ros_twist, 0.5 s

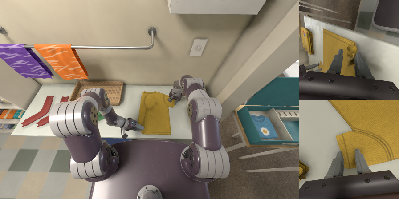R 544 -201 15, -1 -1 -100, 51 86 -1, 31. L 300 70 43, -1 -69 -72, 1 72 -69, 33. Base. Head 0 57. Camera 12 2 883, 54 0 -84, 0 -100 0

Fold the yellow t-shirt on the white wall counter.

right_twist: {linear: {x: 0.000, y: 0.000, z: 0.000}, angular: {x: 0.00, y: 0.00, z: 0.00}}
right_gripper: {position: 0.031}
left_twist: {linear: {x: 0.002, y: -0.012, z: -0.012}, angular: {x: 0.58, y: -0.02, z: 0.00}}
left_gripper: {position: 0.030}
cmd_vel: {linear: {x: 0.000, y: 0.000}, angular: {z: 0.000}}
head: {pan: 0.00, tilt: 0.00}
